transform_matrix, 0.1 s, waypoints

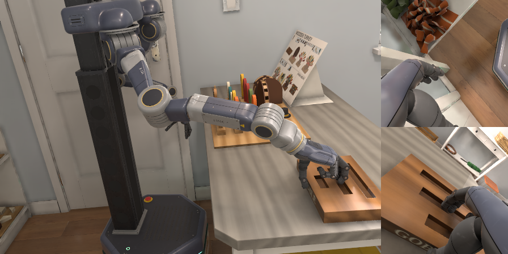R 659 -490 797, 14 2 -99, 99 9 14, 73, tips 15 3 125, 24 90 126, 6 91 125, -10 40 66, -22 39 60. L 92 359 563, -42 0 -91, -91 0 42, 96, tips 15 12 123, 21 -106 124, 4 -106 125, -13 -107 122, -28 -104 102. Base. Camera 470 -1275 1310, -17 90 -40, 99 13 -11
right matrix: -0.094 0.986 0.138 0.659 0.996 0.092 0.017 -0.490 0.004 0.139 -0.990 0.797; gripper: 0.073; thumb: 0.015 0.003 0.125; index: 0.024 0.090 0.126; middle: 0.006 0.091 0.125; ring: -0.010 0.040 0.066; little: -0.022 0.039 0.060
left matrix: 0.000 -0.907 -0.421 0.092 -1.000 -0.001 0.001 0.359 -0.002 0.421 -0.907 0.563; gripper: 0.096; thumb: 0.015 0.012 0.123; index: 0.021 -0.106 0.124; middle: 0.004 -0.106 0.125; ring: -0.013 -0.107 0.122; little: -0.028 -0.104 0.102
base: 0.000 0.000 0.000

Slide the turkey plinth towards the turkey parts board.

right matrix: -0.094 0.986 0.138 0.659 0.996 0.093 0.017 -0.490 0.004 0.139 -0.990 0.791; thumb: 0.015 0.002 0.124; index: 0.024 0.090 0.125; middle: 0.006 0.090 0.125; little: -0.021 0.039 0.060
left matrix: 0.001 -0.908 -0.418 0.092 -1.000 -0.001 0.000 0.359 0.000 0.418 -0.908 0.563
base: 0.000 0.001 0.000
